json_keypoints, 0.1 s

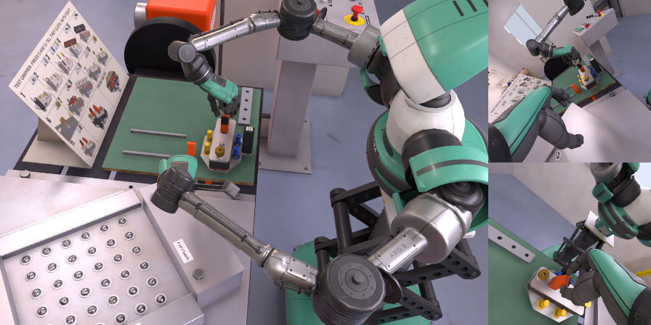R 494 -199 133, -4 1 -100, -100 6 4, 14, tips 16 27 124, 16 67 126, 6 45 64, -10 43 57, -22 41 51. L 561 117 178, 1 -21 -98, -4 98 -21, 67, tips 15 -6 125, 24 -88 126, 6 -88 125, -10 -40 66, -21 -39 59. Base. Camera 480 752 951, -4 -68 -73, -100 -2 7
{"right": {"points": [498.5, -199.6, 253.2, 511.0, -199.9, 132.7, 476.9, -197.8, 134.0], "thumb": [15.6, 26.9, 124.4], "index": [16.0, 67.2, 125.7], "middle": [6.3, 44.8, 63.8], "ring": [-9.8, 42.6, 56.7], "little": [-21.8, 41.5, 51.4]}, "left": {"points": [559.3, 141.7, 295.5, 558.9, 159.2, 169.0, 562.7, 74.0, 187.3], "thumb": [15.2, -5.7, 124.6], "index": [23.9, -88.2, 125.6], "middle": [5.9, -87.6, 125.3], "ring": [-9.6, -40.3, 65.7], "little": [-21.3, -38.7, 59.5]}, "base": [0.0, 0.0, 0.000]}

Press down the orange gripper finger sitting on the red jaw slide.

{"right": {"points": [506.0, -198.0, 265.9, 522.4, -199.2, 145.6, 485.0, -196.8, 146.3], "thumb": [15.7, 24.3, 124.4], "index": [15.0, 69.2, 125.7], "middle": [6.3, 45.2, 69.0], "ring": [-9.8, 40.6, 63.7], "little": [-20.7, 39.5, 57.4]}, "left": {"points": [558.9, 141.7, 295.6, 558.5, 159.4, 169.1, 562.3, 73.8, 187.5], "thumb": [15.3, -5.8, 124.6], "index": [23.8, -88.4, 125.6], "middle": [5.9, -87.8, 125.3], "ring": [-9.7, -40.4, 65.4], "little": [-20.9, -38.7, 58.9]}}
